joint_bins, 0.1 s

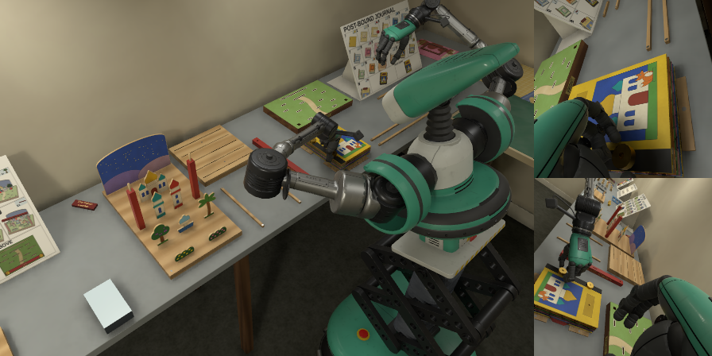R joints 120 77 -74 93 137 -87 -48, 482 -290 259, 5 25 -97, 23 94 25, 36, tips 15 22 125, 23 73 125, 6 72 125, -10 40 66, -21 39 59. L joints 124 48 -108 128 83 -44 23, 432 9 32, 0 0 -100, -47 88 0, 20, tips 17 -22 107, 17 -71 108, 6 -43 74, -10 -40 66, -22 -40 58. Torso joints 128. Base. Camera -288 914 992, 56 -47 -68, -65 -76 0

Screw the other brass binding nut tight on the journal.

128 128 128 128 128 128 128 96 128 128 128 128 128 128 128 128 128 128 128 128 128 128 128 128 121 130 134 106 106 180 52 128 128 128 128 128 128 128 128 128 128 128 128 128 128 128 128 128 128 128
